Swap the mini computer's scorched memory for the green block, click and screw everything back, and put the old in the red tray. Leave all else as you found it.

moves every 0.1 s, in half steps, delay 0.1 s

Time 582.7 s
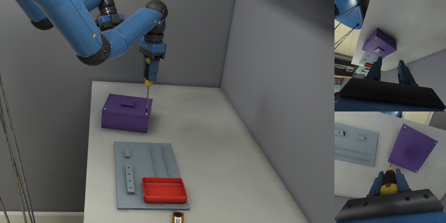C523 R501631619500600500441500581032e460590553 L469625683540580455582491557044e403592643

R503500499500388500500
R503500499500386500500
R503498499500386500500
R502498501500388500500
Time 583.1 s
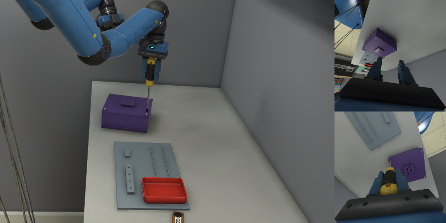C523 R502632619500600500400500508032e460590553 L469625683540580455582491557044e403592643

R501498503500388500500
R501498503502388501500
R501500503502388501500
R502502501500394500500
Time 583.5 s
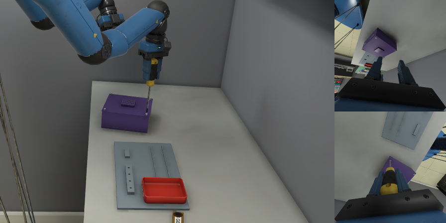C523 R502631619500600500428500430032e461590553 L469625683540580455582491557044e403592643

R502508501501428498500
R500516500501474498500
R498514499500538500500
R499504497500590500500
